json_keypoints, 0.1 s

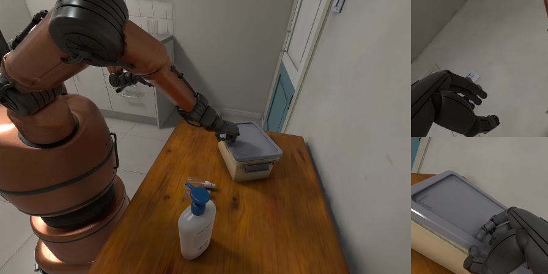R 531 -382 115, 23 14 -96, 88 -46 14, 6, tips 14 25 91, 15 49 93, 5 38 53, -8 36 47. L 437 59 197, 56 -76 -33, -20 27 -94, 28, tips 12 -19 105, 17 -60 105, 3 -59 105, -11 -60 102. Camera 130 -797 537, 48 65 -59, 83 -55 6
{"right": {"points": [503.5, -399.0, 230.6, 519.7, -376.5, 113.2, 542.1, -388.3, 116.8], "thumb": [13.5, 25.3, 91.0], "index": [15.1, 49.0, 92.6], "middle": [5.2, 38.0, 52.5], "ring": [-8.5, 35.7, 46.6]}, "left": {"points": [370.0, 149.8, 237.5, 432.6, 65.5, 174.7, 442.0, 52.4, 220.0], "thumb": [12.5, -18.7, 104.6], "index": [17.4, -59.6, 105.2], "middle": [3.1, -59.3, 105.2], "ring": [-10.8, -60.4, 102.0]}}

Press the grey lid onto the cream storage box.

{"right": {"points": [502.8, -399.1, 231.0, 521.7, -378.1, 113.9, 539.2, -387.4, 116.8], "thumb": [16.6, 42.3, 81.0], "index": [19.1, 32.9, 81.5], "middle": [5.2, 38.0, 52.4], "ring": [-8.4, 35.3, 47.0]}, "left": {"points": [369.8, 149.9, 237.5, 432.4, 65.6, 174.6, 441.8, 52.5, 220.2], "thumb": [12.4, -18.3, 104.6], "index": [17.3, -59.2, 105.1], "middle": [3.1, -58.8, 105.0]}}
